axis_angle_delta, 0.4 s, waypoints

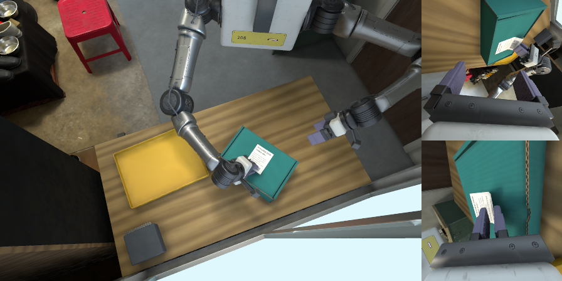R 578 14 116, -38 58 -71, 64 -38 -66, 12. L 456 229 212, 17 -66 -73, 71 -43 56, 93. Base. Camera 849 -101 1111, -34 -5 -94, -10 99 -2

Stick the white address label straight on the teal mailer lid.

right position: 0.5 -0.3 0.3; rotation: 0.57 -0.61 -0.56 1.8
left position: 0.0 0.0 0.0
base: 0.0 0.0 0.0
